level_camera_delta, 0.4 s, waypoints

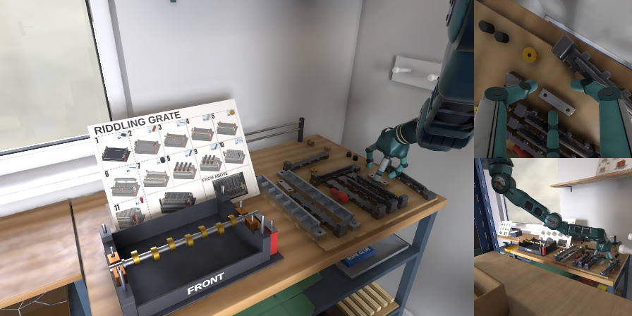R 450 530 896, -11 97 21, 46 24 -86, 66, tips 0 -38 153, 36 21 153, -38 22 153. Base. Camera 562, -1 46 89, 100 1 0

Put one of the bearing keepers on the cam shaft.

R496437499501489497486t500508500i493496500m506496500 B500500500
